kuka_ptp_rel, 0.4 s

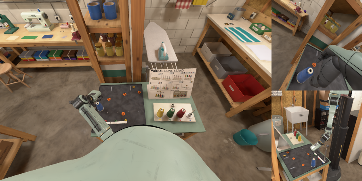R joints -57 15 95 -32 -85 51, 477 422 967, 5 1 -100, 100 2 5, 40, tips 20 15 149, 20 97 150, 8 52 89, -14 49 80. Torso joints 777. Base. Head 12 54. Camera 101 15 1747, 57 12 -81, 20 -98 0

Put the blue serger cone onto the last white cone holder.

PTP_REL {A1 -0.36, A2 -0.15, A3 -5.47, A4 -0.55, A5 4.60, A6 3.31}
GRIP(17.5)
SET_thumb({thumb_x -0.9, thumb_y 12.5, thumb_z 0.1})
SET_index({index_x 0.1, index_y -14.5, index_z 0.1})
